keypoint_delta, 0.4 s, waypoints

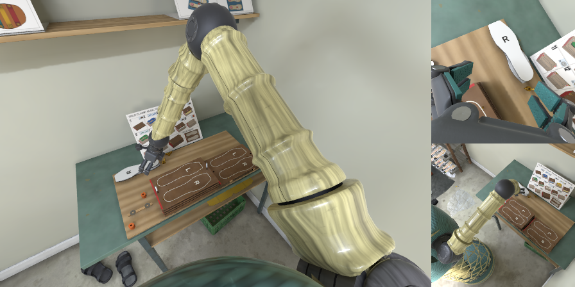R -341 699 613, -43 89 16, 26 -5 96, 112. Base. Camera 843, 0 67 74, 100 0 0

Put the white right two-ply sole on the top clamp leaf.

R395500566650529471502523468 B500500500
